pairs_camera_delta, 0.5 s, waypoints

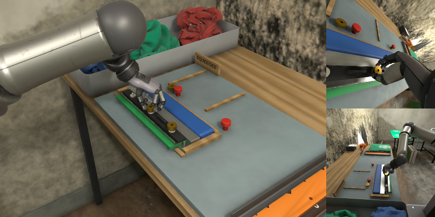R -35 -5 933, 2 83 56, 99 6 -13, 17, tips 12 24 104, 20 54 104, 4 54 104, -9 36 47. Base. Camera 582, -3 -82 -57

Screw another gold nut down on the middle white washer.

position x=+1 y=-1 z=+0 rotation rx=+0.9 ry=+23.9 rz=+16.3 grip=-15 thumb thumb_x=+5 thumb_y=+27 thumb_z=-12 index index_x=-2 index_y=-13 index_z=-5 middle middle_x=+1 middle_y=-11 middle_z=-5 ring ring_x=+0 ring_y=+0 ring_z=+0 | base forward=+0 left=+0 turn_left=+0.0
